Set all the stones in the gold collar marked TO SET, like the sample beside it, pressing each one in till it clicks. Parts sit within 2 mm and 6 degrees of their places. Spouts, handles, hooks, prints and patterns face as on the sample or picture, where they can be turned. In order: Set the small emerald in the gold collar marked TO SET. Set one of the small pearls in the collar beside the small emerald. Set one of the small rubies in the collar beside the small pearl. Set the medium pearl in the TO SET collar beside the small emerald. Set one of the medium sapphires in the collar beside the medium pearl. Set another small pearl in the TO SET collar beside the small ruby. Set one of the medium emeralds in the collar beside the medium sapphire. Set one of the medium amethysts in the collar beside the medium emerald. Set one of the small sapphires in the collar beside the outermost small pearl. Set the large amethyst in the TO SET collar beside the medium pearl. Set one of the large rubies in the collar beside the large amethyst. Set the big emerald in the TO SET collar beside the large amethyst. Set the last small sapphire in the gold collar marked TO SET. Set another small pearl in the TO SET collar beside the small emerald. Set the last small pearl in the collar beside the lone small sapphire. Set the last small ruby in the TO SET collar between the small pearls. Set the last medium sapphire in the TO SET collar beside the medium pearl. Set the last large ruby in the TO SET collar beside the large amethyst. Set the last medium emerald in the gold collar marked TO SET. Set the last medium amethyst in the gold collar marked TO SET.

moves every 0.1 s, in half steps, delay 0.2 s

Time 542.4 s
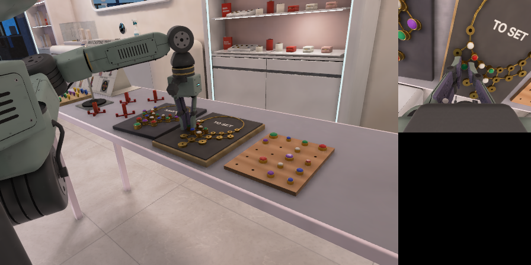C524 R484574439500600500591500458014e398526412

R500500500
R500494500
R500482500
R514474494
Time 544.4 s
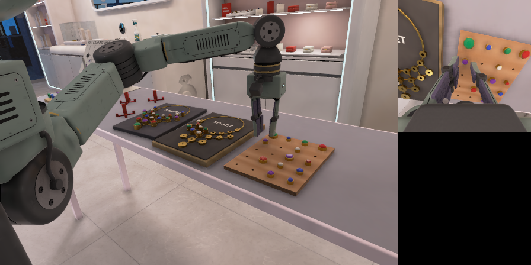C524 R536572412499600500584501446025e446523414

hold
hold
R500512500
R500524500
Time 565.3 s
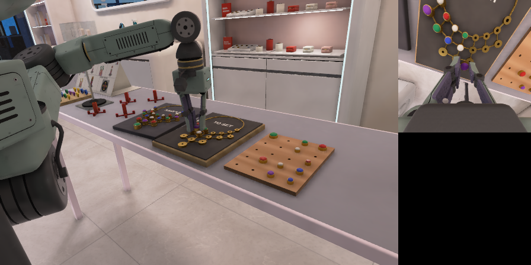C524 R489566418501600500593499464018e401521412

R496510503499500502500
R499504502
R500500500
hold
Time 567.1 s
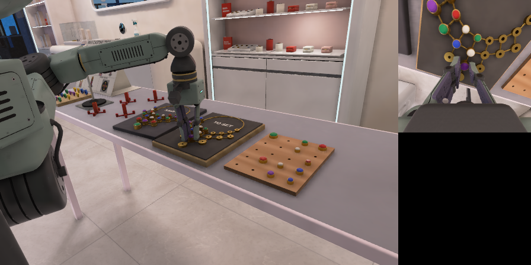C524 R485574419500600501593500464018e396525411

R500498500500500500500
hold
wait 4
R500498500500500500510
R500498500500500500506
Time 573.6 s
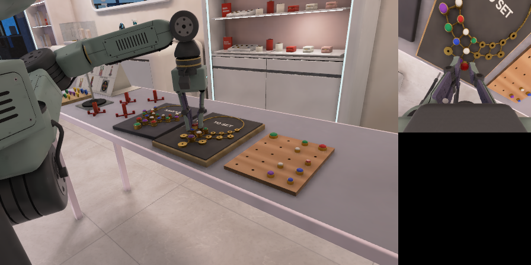C524 R487566421501600500599499484018e399524412

R488514510
R498510504
hold
R500500500
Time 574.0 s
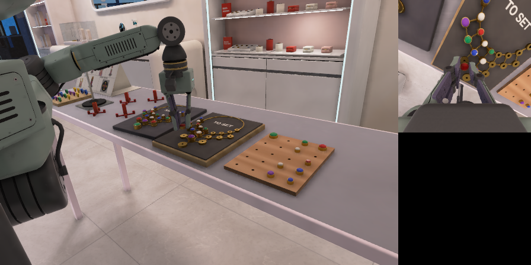C524 R480568426500600500599500484018e393526410

hold
R500502500
R501512498
R501524498
R500524500
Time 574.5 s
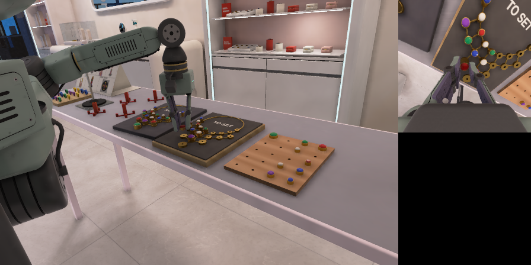C524 R480569427500600500599500484018e393527410

R500518500
R500514500
R500518500
R500520500
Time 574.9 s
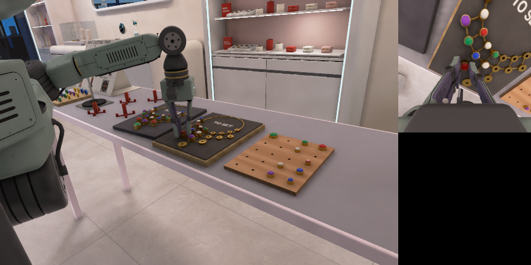C524 R480574426500600500599500484018e392529411

R500526500
hold
R500524500
R500514500
R500502500
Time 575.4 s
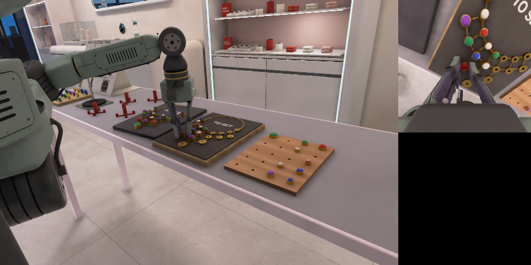C524 R480574427500600501599500485018e392529411

R500498500
R500496500
hold
hold
hold
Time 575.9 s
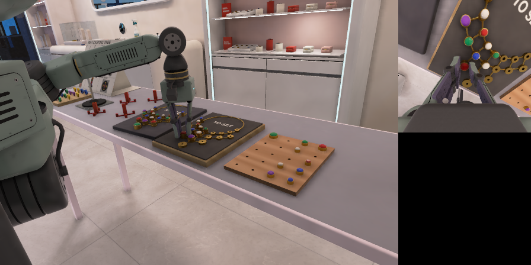C524 R480574427500600500599500484018e392529411

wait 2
R500498500500500500510
R500498500500500500506
R500498500
hold
R500494500
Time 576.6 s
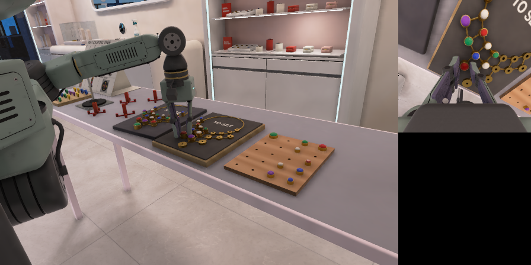C524 R480573427500600500599500484025e392529411

R500484500
R513476497500498500500
R533472497500496500500
R559478494500494500508
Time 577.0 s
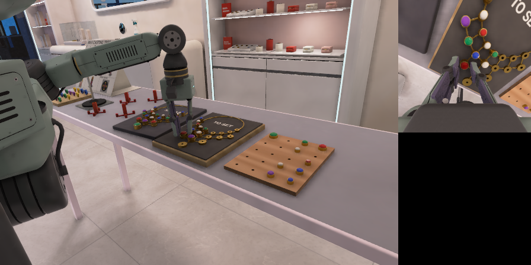C524 R480572427500600500599500484024e392528411

R584486493500492500500
R596494492500492500500
R598498492500492500500
R601500491500490500500
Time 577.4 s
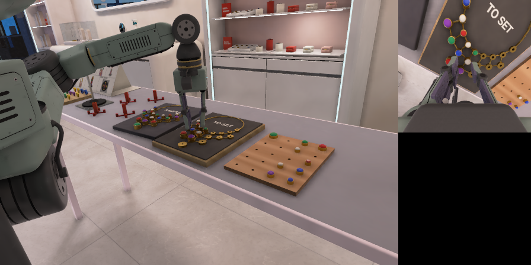C524 R494567425500600500599500489032e409523415

R601500491501490498500
R598500492501492498500
R598500492501492498500
R598502492501490498500
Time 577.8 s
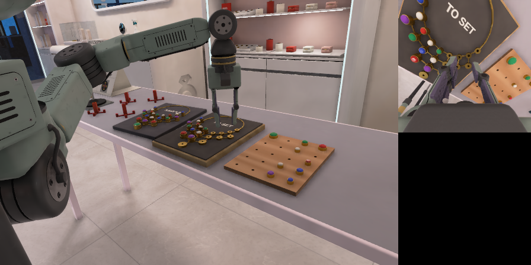C524 R516567423500600500600500496032e430522416

R597504491503490499500
R580512493503492499500
R563524496501494498500
R538530499501496498500
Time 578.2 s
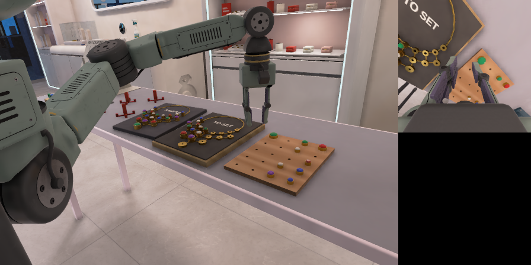C524 R534567421499600500600501502032e446522414

R516528499
R503518499
R500508500
hold
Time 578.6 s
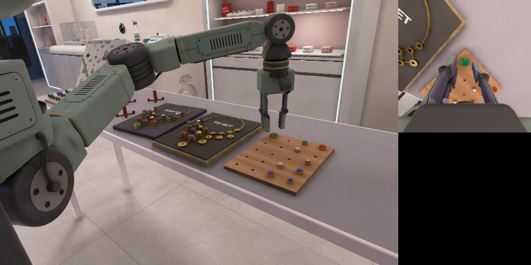C524 R544572421500600500600500505032e455524412

hold
hold
R500512500
R500524500
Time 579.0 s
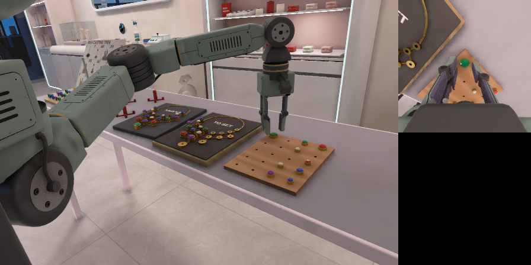C524 R544573421500600500600500505032e454525413

R500524500
R500516500
R500508500
hold
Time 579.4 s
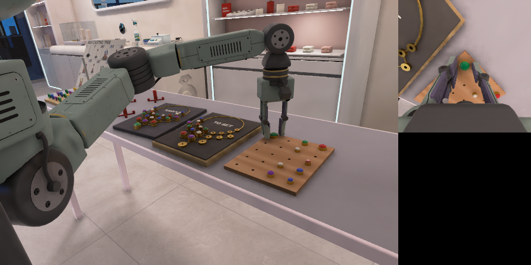C524 R544577420500600500600500505032e454526413

hold
R500500500500500500468
hold
hold
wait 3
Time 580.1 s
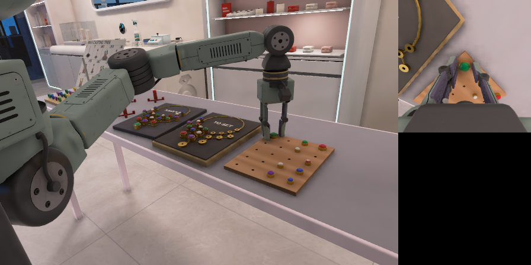C524 R544578421500600500600500505032e454527413

hold
hold
hold
hold
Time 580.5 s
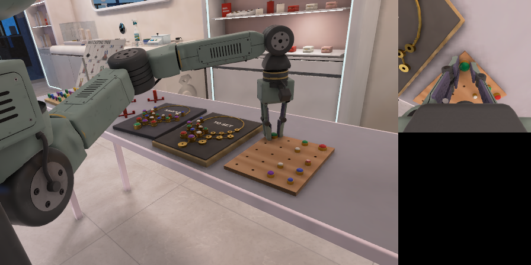C524 R544578421500600500600500505023e454527413

hold
hold
R500494500
R500486500
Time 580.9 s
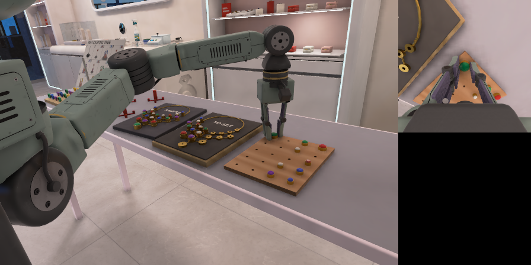C524 R544578421500600500600500505023e454527413

R494472499
R486458497
R466452496
R437456493
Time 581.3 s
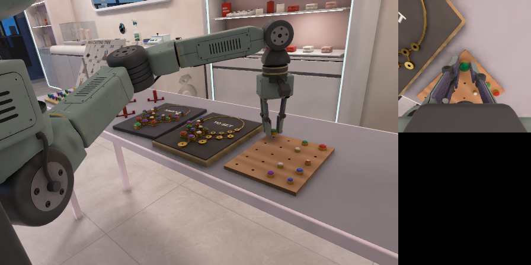C524 R543574420500600501600500505022e454526413

R412468489
R399484487
R395496487
R393500486
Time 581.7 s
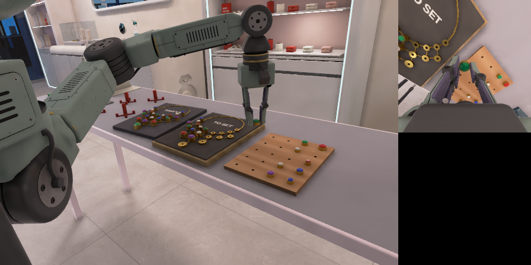C524 R528565419501600501600499505022e441520414

R393500486
R393500486
R396502488
R399502487e404502476
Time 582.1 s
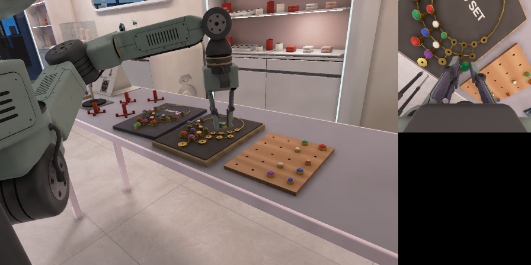C524 R505565416501600501600499505022e418520415

R410504488
R424506491
R449512494
R472516497
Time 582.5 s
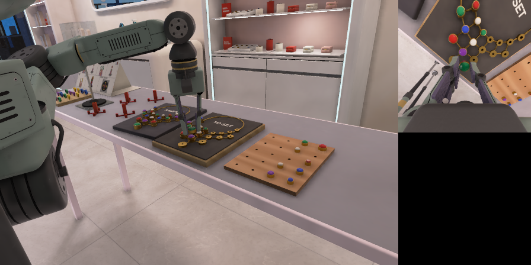C524 R485566413501600501600499505022e397521410

R489514499
hold
hold
hold
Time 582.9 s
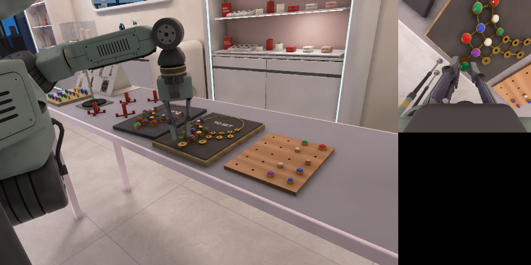C524 R479569413500600500600500505022e390523408

R500512500
R500524500
R500524500
R500518500
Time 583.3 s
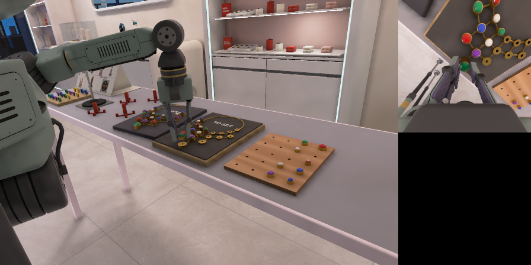C524 R479570413500600500600500505022e390524408

R500516500
R500518500
R500520500
R500526500
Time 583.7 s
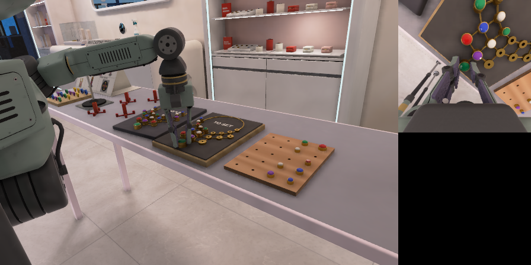C524 R479574413500600501600500505022e390526409

hold
R500524500
R500514500
R500502500
R500498500
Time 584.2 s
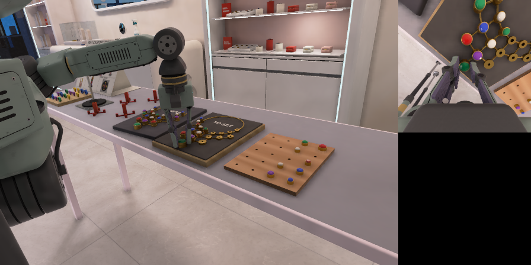C524 R479574413500600501600500505022e390526409

R500496500
hold
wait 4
R500498500500500500510
R500498500500500500506
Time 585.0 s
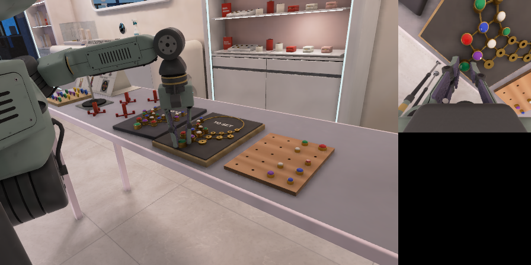C524 R479574413500600500600500505022e390526409

hold
R500500500
R500494500
R500484500
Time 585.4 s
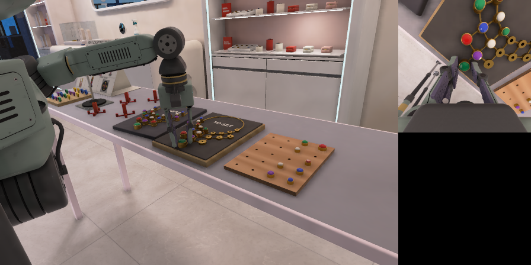C524 R479573413500600501600500505029e390526409

R511476492500498500500
R527472478499494502500
R546478463499488502494
R565486448500482500500
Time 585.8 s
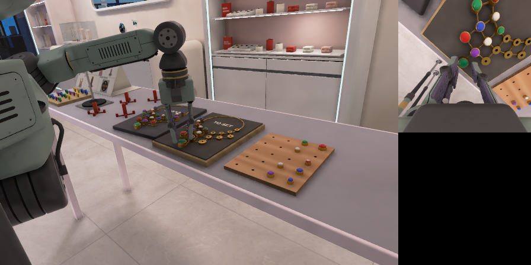C524 R481570412500600500600500507029e391524409

R574494439500480500500
R577498436500478500500
R580500435499478497500e585486514
R579500437499478497500e590504517
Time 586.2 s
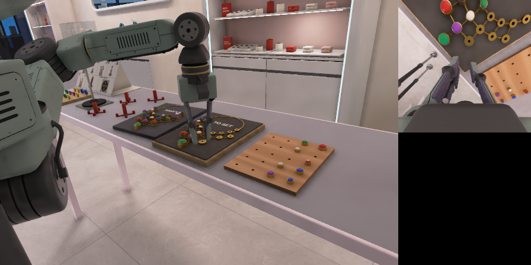C524 R495567400499600500598501520023e404517411

R576500438498480499500e592498509
R580500435500480500500e595490499
R579500437501480498500e597506500
R580500435501478498500e599508494
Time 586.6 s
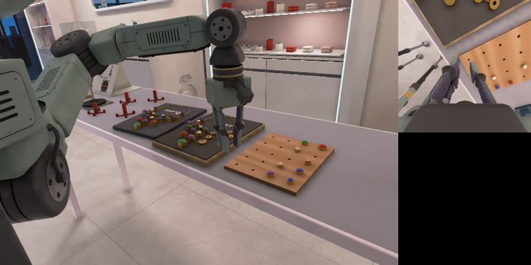C524 R512567386499600500594501535023e424515414

R575502440498478499500e590498485
R574504439498478499500e587496479
R563510447501482498500e580516484
R546524463501486498500e560530492
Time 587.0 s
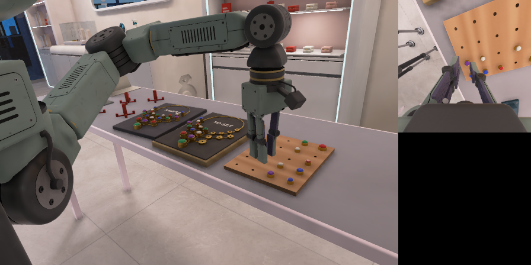C524 R529567372499600500587501550023e445515411

R530528477e535524497
R513526488499496497500
R504516497
R499508502500500500500
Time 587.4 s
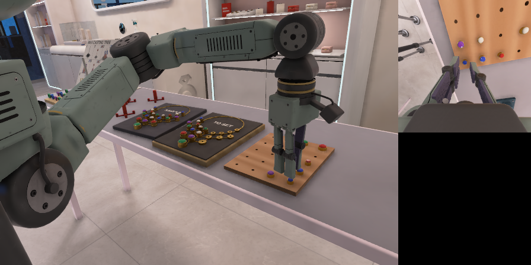C524 R538572365499600500582500557023e459519409

hold
hold
hold
R500512500
R500524500
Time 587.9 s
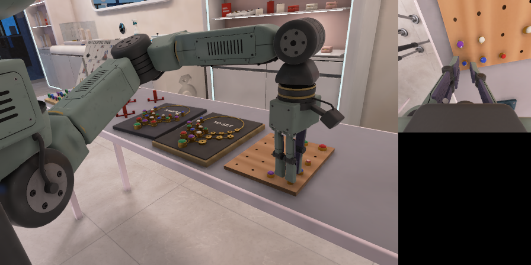C524 R538573365500600500582500558023e459520409

R500524500
R500516500
hold
hold
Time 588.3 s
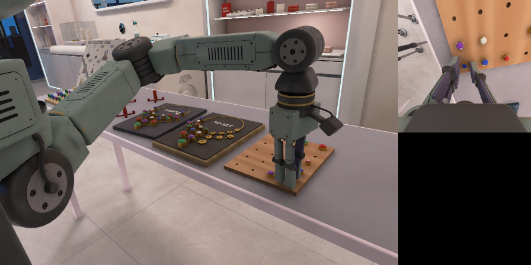C524 R538577365500600500582500558023e459521410

R500500500500500500477
hold
hold
hold
